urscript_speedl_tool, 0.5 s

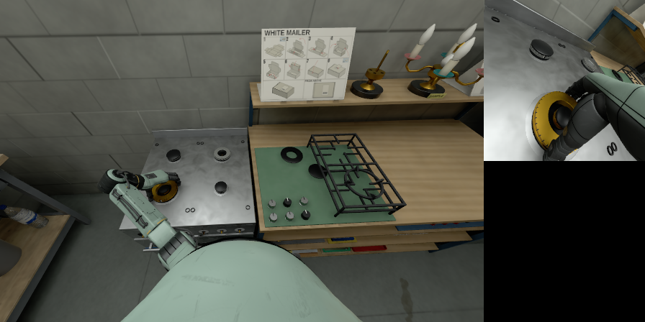R -385 738 439, 1 100 0, 64 -1 77, 115, tips 19 -15 147, 27 127 148, 5 125 150, -16 121 146. Base. Head -1 50. Camera 1641, 0 77 64, 100 0 0

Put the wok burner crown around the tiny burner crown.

speedl(in_tool([0.000, 0.000, 0.002, 0.00, 0.00, 0.00]), a=5)
rq_move(10)
set_thumb([-0.001, -0.055, -0.010])
set_index([0.001, 0.036, -0.010])
set_middle([0.000, 0.019, -0.002])
set_ring([0.000, 0.003, 0.000])
set_base([0.000, 0.000, 0.000])
set_head([0.00, 0.00])
